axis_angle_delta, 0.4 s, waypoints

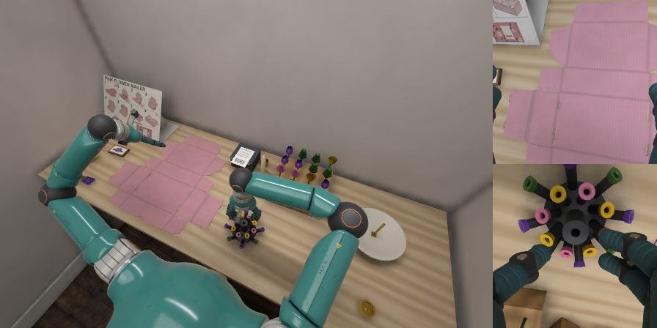R 392 11 130, 0 0 -100, -29 96 0, 42, tips 0 -30 145, 12 29 146, -12 29 146. L 457 465 302, 60 23 -77, 8 -97 -23, 126, tips 0 75 145, 12 -74 147, -12 -74 147. Base. Camera 53 -178 898, 57 29 -76, 43 -90 -2

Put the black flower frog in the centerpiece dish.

right position: -0.1 0.0 -5.1; rotation: 0.57 -0.56 0.60 0.1; gripper: 4.2; index: 0.0 0.0 0.0; middle: 0.0 0.0 0.0
left position: 0.0 0.0 0.0
base: 0.0 0.0 0.0
